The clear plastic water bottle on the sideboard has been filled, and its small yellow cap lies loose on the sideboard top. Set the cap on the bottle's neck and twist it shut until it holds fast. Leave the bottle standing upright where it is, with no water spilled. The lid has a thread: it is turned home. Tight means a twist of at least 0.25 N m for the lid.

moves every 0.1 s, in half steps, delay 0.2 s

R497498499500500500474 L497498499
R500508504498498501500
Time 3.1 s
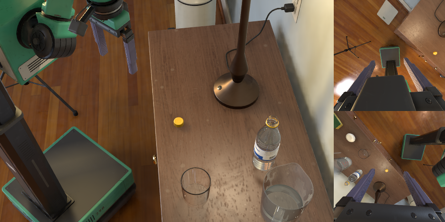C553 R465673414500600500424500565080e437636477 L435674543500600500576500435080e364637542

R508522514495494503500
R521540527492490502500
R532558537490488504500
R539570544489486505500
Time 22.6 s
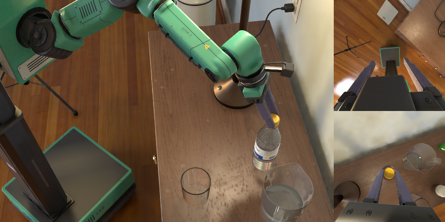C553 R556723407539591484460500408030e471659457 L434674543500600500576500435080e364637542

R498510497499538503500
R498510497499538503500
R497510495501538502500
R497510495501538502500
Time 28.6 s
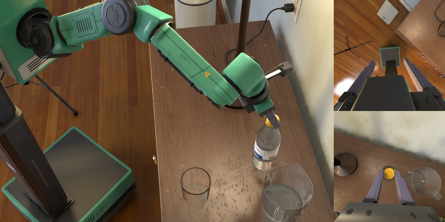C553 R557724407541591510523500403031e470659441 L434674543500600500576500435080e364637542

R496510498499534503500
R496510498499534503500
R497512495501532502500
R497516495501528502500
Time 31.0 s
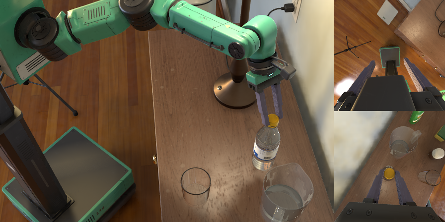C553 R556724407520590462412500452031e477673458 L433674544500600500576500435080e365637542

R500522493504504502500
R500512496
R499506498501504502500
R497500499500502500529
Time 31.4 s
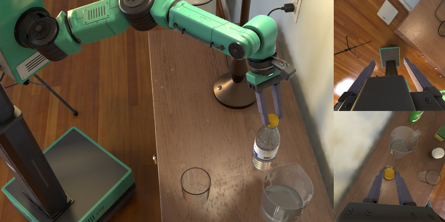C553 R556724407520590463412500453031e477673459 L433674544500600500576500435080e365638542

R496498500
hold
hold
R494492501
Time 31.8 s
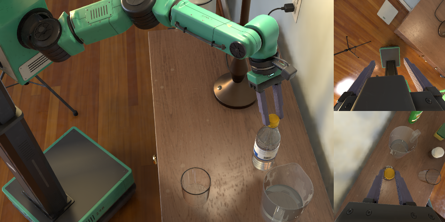C553 R556724407519591462411500454042e477672460 L435674543500600500576500435080e365638542

R487466501
R477438500
R457430503
R444442504
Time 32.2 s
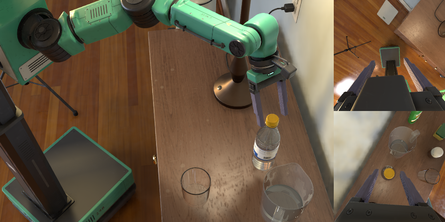C553 R556721407519591462411500454060e476671461 L435674543500600500576500435080e364637542

R453464503
R471482502
hold
hold
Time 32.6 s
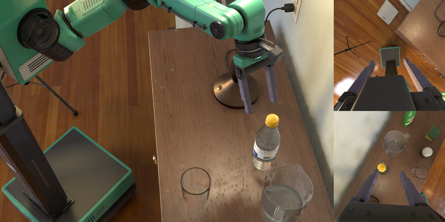C553 R547709408520591463411501453060e471663468 L434674543500600500576500435080e364637542

R497500499
hold
hold
hold
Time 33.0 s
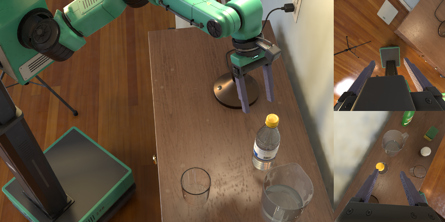C553 R546709407519591463411500454060e471662469 L435674543500600500576500435080e364637542

R496498500
hold
hold
hold
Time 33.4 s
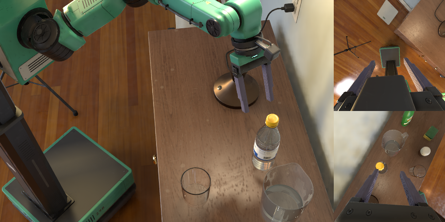C553 R545709408519591462411500454060e470662469 L435674543500600500576500435080e364637542

hold
hold
hold
hold
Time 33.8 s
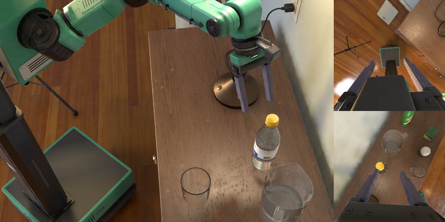C553 R545709408519591462411500454060e470662469 L435674543500600500576500435080e364637542

hold
hold
hold
hold
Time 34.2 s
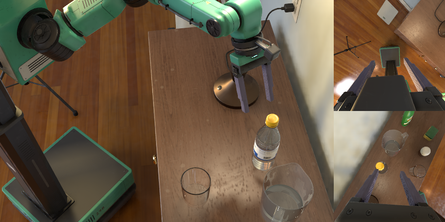C553 R545709408519591462411500454060e470662469 L435674543500600500576500435080e364637542

done
